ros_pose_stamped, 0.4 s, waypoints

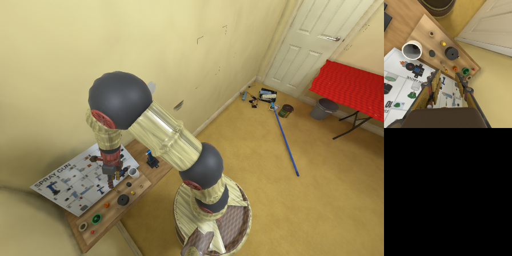R 490 231 179, 2 39 -92, -63 72 29, 40. Base. Camera 23 136 956, 37 -47 -80, -78 -62 0
pose: {position: {x: 0.4902, y: 0.2307, z: 0.1786}, orientation: {x: -0.325, y: 0.924, z: 0.186, w: 0.078}}
gripper: {position: 0.0399}
base: {forward: 0.0000, left: 0.0000, turn_left: 0.000}

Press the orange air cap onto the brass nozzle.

pose: {position: {x: 0.4926, y: 0.3017, z: 0.1416}, orientation: {x: -0.637, y: 0.763, z: 0.076, w: 0.072}}
base: {forward: 0.0001, left: 0.0002, turn_left: 0.000}
